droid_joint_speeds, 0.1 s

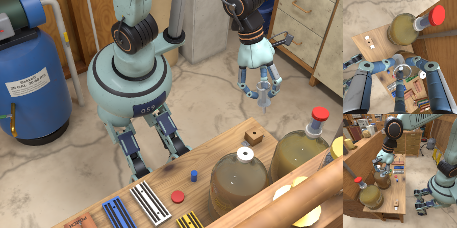R joints -15 -7 104 -5 48 67, 456 111 352, 39 9 -92, 60 -78 18, 29, tips 0 -21 145, 20 11 145, -20 11 145. Torso joints 158. Base. Camera 939 -483 1094, -56 35 -75, 55 84 -1

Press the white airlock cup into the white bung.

[0.40, 0.12, -0.64, 0.18, 0.44, -0.20, 0.90, 0.000, 0.000, 0.000, 0.000, 0.000, 0.000, 0.000, 0.000, 0.000, 0.000, 0.000, 0.000, 0.00]
